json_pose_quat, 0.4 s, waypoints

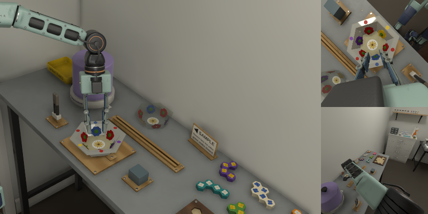R 424 -180 858, -20 -24 -95, -74 68 -1, 37. Base. Camera -395 -852 1724, 71 39 -59, 54 -83 11
{"arm": {"position": [0.424, -0.180, 0.858], "rotation": [0.143, 0.395, -0.905, 0.068], "gripper": 0.037}, "base": [0.000, 0.000, 0.000]}

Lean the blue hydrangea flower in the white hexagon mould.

{"arm": {"position": [0.420, -0.184, 0.909], "rotation": [0.104, 0.398, -0.910, 0.050], "gripper": 0.077}}
